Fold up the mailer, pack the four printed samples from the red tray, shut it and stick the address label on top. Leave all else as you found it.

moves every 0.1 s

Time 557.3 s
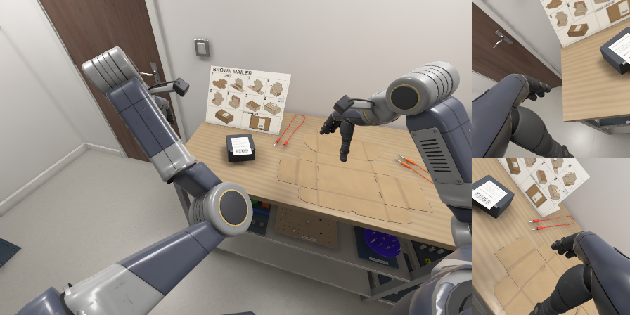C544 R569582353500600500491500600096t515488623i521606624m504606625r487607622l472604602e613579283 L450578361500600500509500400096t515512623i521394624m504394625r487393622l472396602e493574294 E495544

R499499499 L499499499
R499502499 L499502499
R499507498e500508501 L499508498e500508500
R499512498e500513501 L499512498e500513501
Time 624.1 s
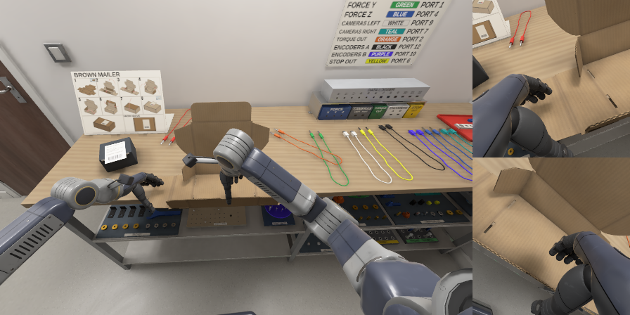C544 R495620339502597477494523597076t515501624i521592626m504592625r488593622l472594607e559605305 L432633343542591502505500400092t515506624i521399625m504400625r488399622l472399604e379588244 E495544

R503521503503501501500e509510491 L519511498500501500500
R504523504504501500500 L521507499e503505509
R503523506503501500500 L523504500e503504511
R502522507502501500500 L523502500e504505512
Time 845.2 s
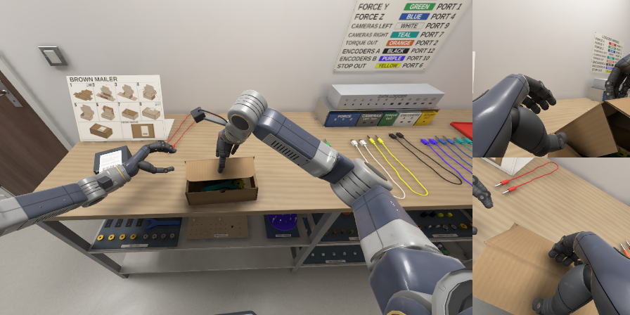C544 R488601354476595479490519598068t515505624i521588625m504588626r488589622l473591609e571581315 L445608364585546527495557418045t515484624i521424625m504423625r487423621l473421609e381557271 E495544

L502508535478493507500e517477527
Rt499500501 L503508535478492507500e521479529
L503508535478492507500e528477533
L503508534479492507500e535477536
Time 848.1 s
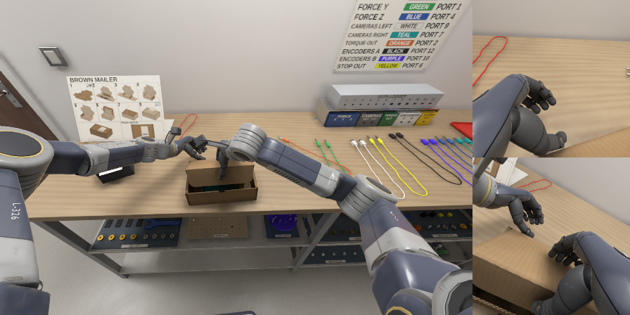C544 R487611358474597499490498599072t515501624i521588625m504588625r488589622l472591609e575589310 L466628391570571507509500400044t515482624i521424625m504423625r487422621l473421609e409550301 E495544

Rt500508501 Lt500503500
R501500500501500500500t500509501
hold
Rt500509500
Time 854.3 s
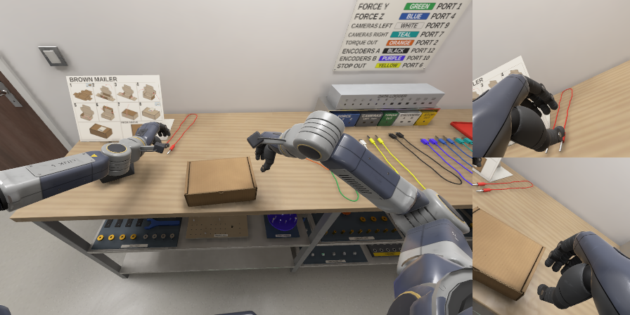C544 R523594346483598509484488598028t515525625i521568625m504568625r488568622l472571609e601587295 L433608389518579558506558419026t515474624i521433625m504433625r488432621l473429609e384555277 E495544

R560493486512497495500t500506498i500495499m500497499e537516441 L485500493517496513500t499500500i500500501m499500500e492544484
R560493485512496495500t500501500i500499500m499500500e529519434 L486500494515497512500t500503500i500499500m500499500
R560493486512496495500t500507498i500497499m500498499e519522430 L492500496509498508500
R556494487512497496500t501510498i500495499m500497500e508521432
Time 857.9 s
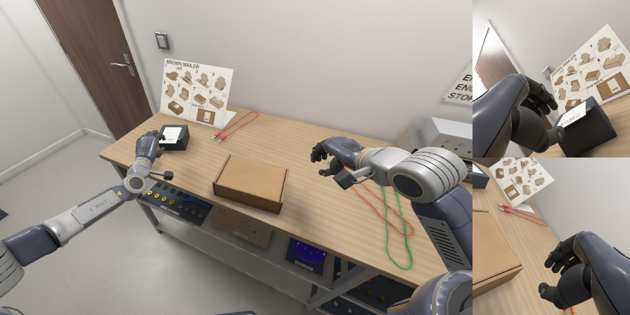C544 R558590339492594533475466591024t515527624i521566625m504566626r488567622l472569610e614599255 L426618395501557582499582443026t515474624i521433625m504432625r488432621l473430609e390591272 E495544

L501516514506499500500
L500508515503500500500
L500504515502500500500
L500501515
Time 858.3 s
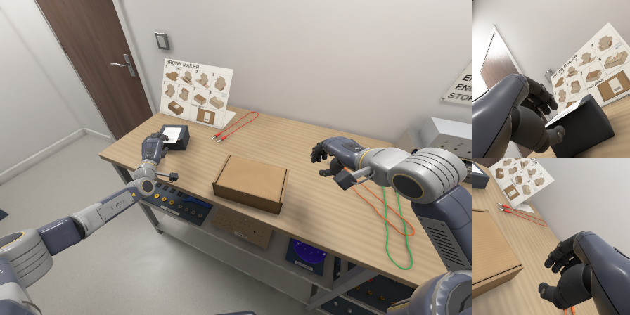C544 R558591339492594533475466591024t515527624i521566625m504566626r488567622l472569610e614599255 L425624403501550587500587450026t515474624i521433625m504433625r488432621l473430609e396593279 E495544

L501501514
L500499508
hold
hold
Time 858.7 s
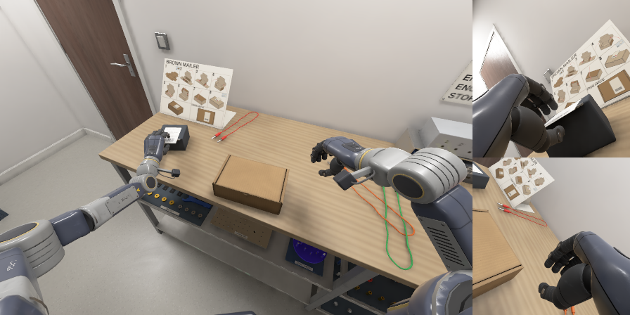C544 R558591339492594533475466591024t515527624i521566625m504566626r488567622l472569610e614599255 L425625407501550587500587450026t515474624i521433625m504433625r488432621l473430609e399592283 E495544

hold
hold
L500500499
Lt500497500i500504500m500504500r500505500l500505500
L500501499
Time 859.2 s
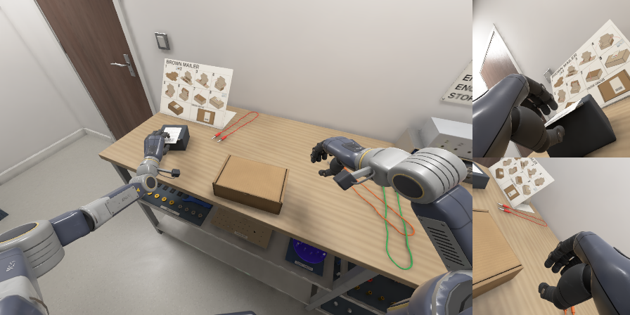C544 R558591339492594533475466591024t515527624i521566625m504566626r488567622l472569610e614599255 L425625407501550587500587450026t515474624i521433625m504433625r488432621l473430609e399592283 E495544

Li500504500m500505500r500505500l500505500
Lt500497500i500504500m500505500r500505500l500505500
Li500504500r500505500l500505500
L500500499t499497500i500504500m500505500r500505500l500505500
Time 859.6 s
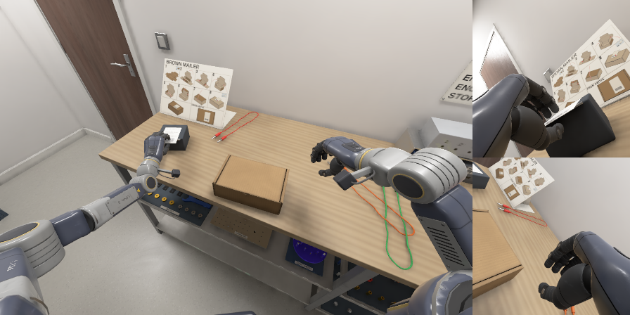C544 R558591339492594533475466591024t515527624i521566625m504566626r488567622l472569610e614599255 L425625407501550587500587450015t516470624i521439625m504440625r487440622l473438609e399592283 E495544

Lt499497500i500504500m500505500r500505500l500505500
Lt500497500i500504500m500505500r500505500l500505500
Lt500497500i500505500m500505500r500505500l500506500
Lt500497500i500505500m500505500r500504500
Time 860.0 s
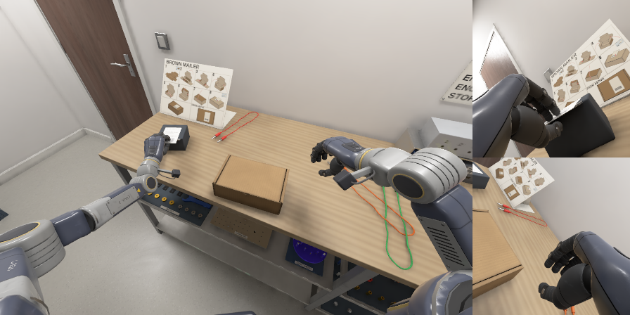C544 R558591339492594533475466591024t515527624i521566625m504566626r488567622l472569610e614599255 L425625407501550587500587450006t515466624i521444625m504445626r487446622l473444609e399593283 E495544

L500499498t500496501i500505500m500500499
Li500504500
L500499495t500495500i500501499m500499499
L500498490t500497499i500502499r500502500l500501500
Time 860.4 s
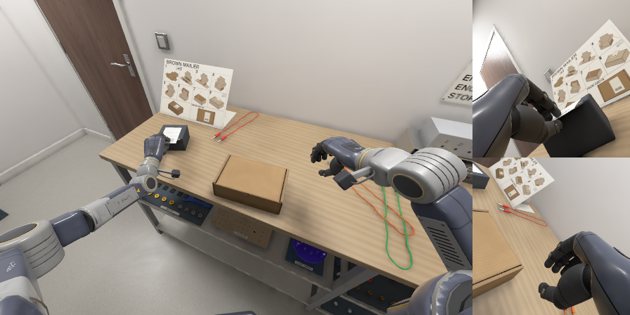C544 R558591339492594533475466591024t515527624i521566625m504566626r488567622l472569610e614599255 L425625406500550587500587450002t515463625i521447626m504445625r487448622l473447609e398593282 E495544

L500496486t501492497i499506498m500501500r500504500l500503500
L500495483t501487495i499510497m500503499
L499492482t502484494i499510496m500504498r500499500l500499500
L499488481
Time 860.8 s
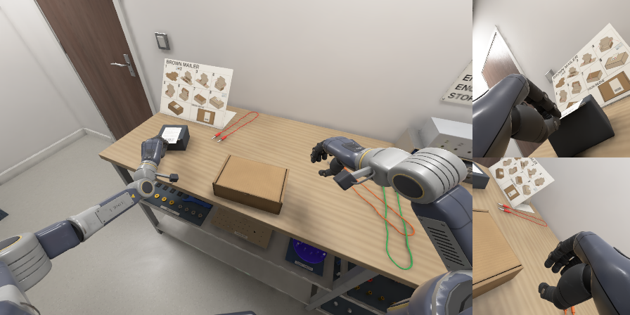C544 R558591339492594533475466591024t515527624i521566625m504566626r488567622l472569610e614599255 L425623400500550587500587450000t515457623i521449625m504448624r487452622l473449609e394594276 E495544

L500483480t502487495
L500477477e484495481
L501473476
L504472475500501500500
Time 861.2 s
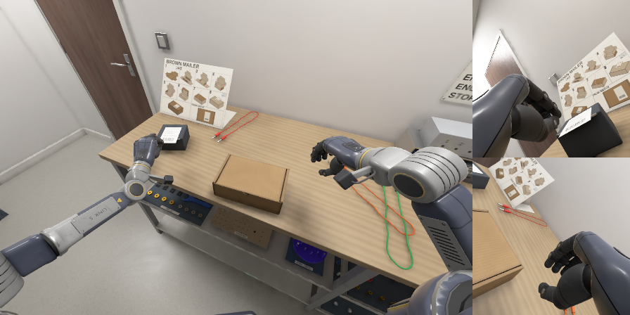C544 R558590339492594533475466591024t515527624i521566625m504566626r488567622l472569610e614599256 L426614390500550587500587450000t514456623i521449625m504448623r487449622l473447610e388592267 E495544

L511475476
L519479477500502500500t501497499i499505499m500500501
L528483478500503500500t501502500i500502499m500498501e495493496
L536487479500504500500m500499501e498493503
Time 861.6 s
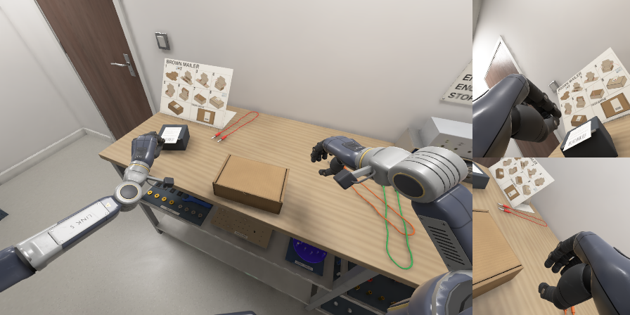C544 R558590340492594533475466591024t515527624i521566625m504566626r488567622l472569610e614599256 L432605381502550587499587450000t514457623i521448626m504448624r487449622l473447610e384590262 E495544

L544491479500505500500t501500500e503499508
L551494480500506500500e508504513
L554495480500506500500e511506517
L554495480500506500500e514507520
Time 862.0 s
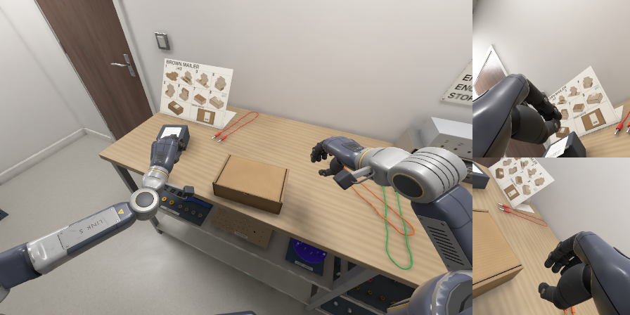C544 R558590340492594533475466591024t515527624i521566625m504566626r488567622l472569610e614599256 L455601372510550586494587450000t514461624i521452625m504447625r487449622l473447610e387591267 E495544

L554495480500506500500m500501500e516507522
L554495480500506500500e520508524
L554496480500506500500e523509524
L553496480501506500500e526510524
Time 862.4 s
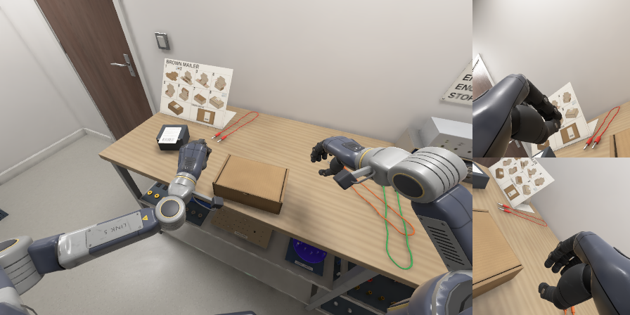C544 R558590340492594533475466591024t515527624i521566625m504566626r488567622l472569610e614599256 L480600363517550585490586451000t514461624i521452625m504448625r487449622l473447610e395594277 E495544

L553495480501506500500t501496499e530510525
L554495480500505500500e533510525
L554495480500506500500i500498500e536508524
L553495480500506500500e538506522
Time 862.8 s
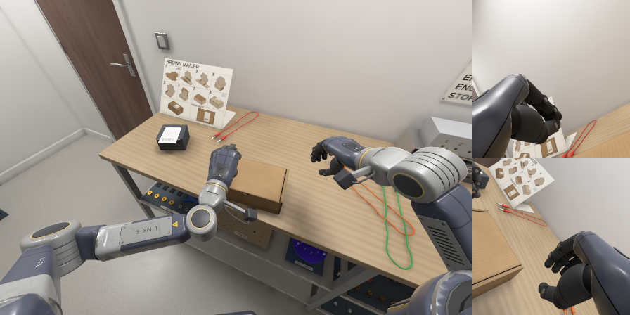C544 R558590340492594533475466591024t515527624i521566625m504566626r488567622l472569610e614599256 L504598355525550583485587452000t514461624i521452625m504448625r487449622l473447610e409599287 E495544

L540496484500504500500e531504516
L519498491e515502507
Lt501497499e502500502
hold
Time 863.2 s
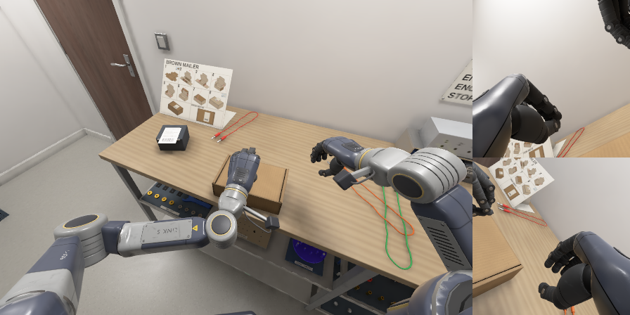C544 R558591339492594533475466591024t515527624i521566625m504566626r488567622l472569610e613599255 L515597351527550582484586452000t514461624i521452625m504448625r487449622l473447610e417600292 E495544

hold
Li501498500
hold
L499499500
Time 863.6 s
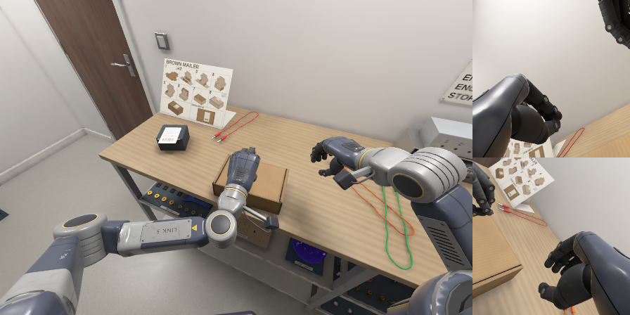C544 R558591339492594533475466591024t515527624i521566625m504566626r488567622l472569610e614599255 L515597351528550582484586453000t514461624i521452625m504448625r487449622l473447610e417600292 E495544

L498499500
hold
hold
hold
L476504508500498500500t501498499i501496501m500499500r500499500l499499500
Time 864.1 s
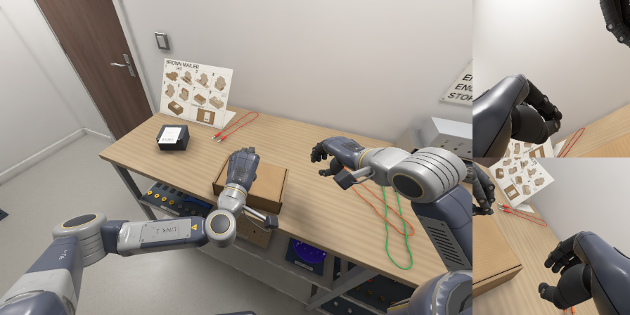C544 R558591339492594533475466591024t515527624i521566625m504566626r488567622l472569610e614599255 L515597351527550582484586453000t514461624i522452625m504448625r487449622l473447610e417600292 E495544

L453508518500496500500t501504500i501494501m500494501r500493500l499494500e465496481
L444510521500495499500t500511500i501487501m500488500r500487500l499490500e462493477
L444510521500494499500t500513500i500482500m500487500r500489500l500489500e466493477
L445510521500494500500t500509500i500484500r500491500e470493477
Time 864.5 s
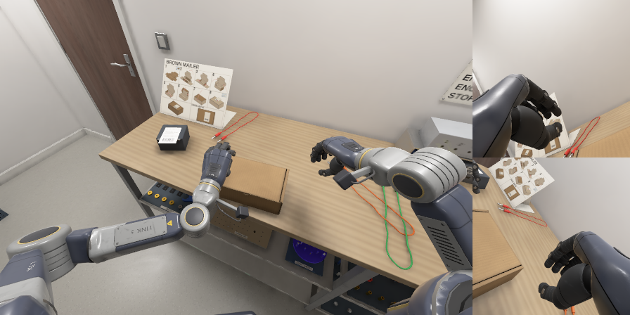C544 R558591340492594533475466591024t515527624i521566625m504566626r488567622l472569610e614599256 L496601359523550583487587452010t514468624i522445626m504440625r487440622l472440610e402597282 E495544

L446509521500494500500i499491500r500495500l501493500e474493477
L447509520500494500500e478493478
L446510520500494500500e481493480
L445510521500494500500t500499501e484494482
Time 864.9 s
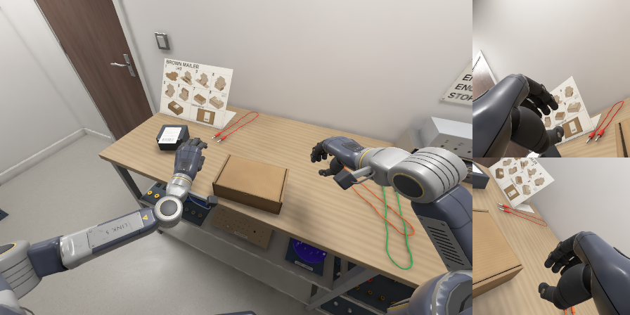C544 R558590340492594533475466591024t515527624i521566625m504566626r488567622l472569610e614599256 L468606369514550585492587451026t514474624i521433626m504433625r487433622l473431610e392594272 E495544

L446509521500494500500t501499501i500501500e487495484
L447509521500495500500e490495486
L447509521500495500500e492496489
L447510521500494500500e495497493
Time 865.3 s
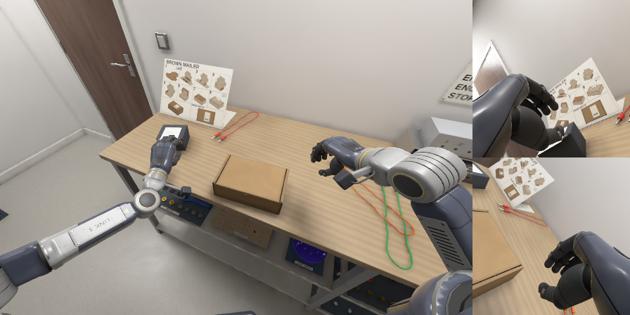C544 R558590340492594533475466591024t515527624i521566625m504566626r488567622l472569610e614599256 L445610379507550586496586450024t515473625i521434626m504433625r487433622l473431610e387592266 E495544

L450511521501494500500e498498498
L460513522501495500500
L472516524500497500500
L485518525
